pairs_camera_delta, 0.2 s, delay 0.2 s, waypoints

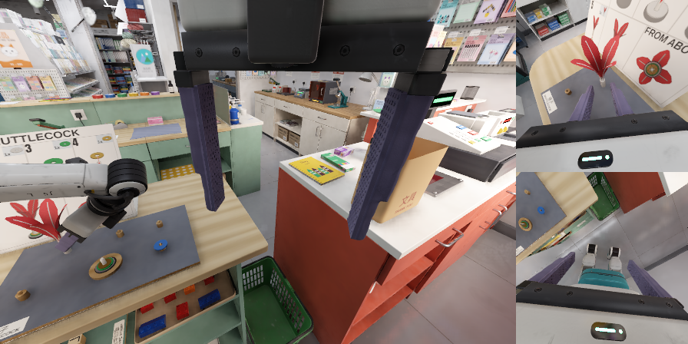R 22 34 186, 0 87 50, 96 13 -23, 128. L -440 155 455, -75 55 36, 4 -50 86, 40. Base. Camera 432, 0 -87 -50

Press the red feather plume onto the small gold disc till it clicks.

L: position x=-7 y=+4 z=+4 rotation rx=+0.0 ry=+0.0 rz=-0.1 | base forward=+0 left=+0 turn_left=+0.0
